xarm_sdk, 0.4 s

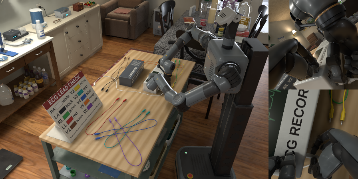R 399 -249 31, 54 46 -71, -51 -49 -71, 0, tips 17 35 107, 25 55 109, 6 45 63, -14 43 56. L 447 -272 97, -4 -56 -83, 2 83 -56, 0, tips 16 -47 121, 24 -54 126, 6 -52 125, -13 -48 121. Base. Camera 557 1325 1129, 3 -82 -57, -100 -3 0
right.set_servo_cartesian([399.4, -249.4, 30.6, -135.0, -1.8, -47.8])
right.set_gripper_position(0)
right.move_thumb(16.7, 35.2, 106.9)
right.move_index(24.7, 55.3, 109.0)
right.move_middle(5.6, 45.1, 63.2)
right.move_ring(-13.5, 42.6, 56.4)
left.set_servo_cartesian([446.7, -272.2, 97.5, -145.8, -1.3, 178.0])
left.set_gripper_position(0)
left.move_thumb(16.5, -47.3, 120.5)
left.move_index(24.1, -54.3, 125.9)
left.move_middle(5.6, -51.8, 124.8)
left.move_ring(-12.6, -47.9, 121.1)
base.move(0.0, 0.0, 0.0)

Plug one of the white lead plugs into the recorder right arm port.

right.set_servo_cartesian([409.8, -253.9, 30.8, -134.9, -1.9, -47.7])
right.move_thumb(19.7, 49.2, 99.5)
right.move_index(23.7, 40.0, 98.5)
right.move_middle(5.6, 45.2, 63.2)
right.move_ring(-13.4, 42.7, 56.3)
left.set_servo_cartesian([446.8, -273.6, 83.4, -146.7, -1.6, 178.0])
left.move_thumb(17.4, -46.0, 121.4)
left.move_index(23.0, -45.1, 122.7)
left.move_middle(5.6, -47.3, 123.2)
left.move_ring(-13.0, -47.7, 121.1)
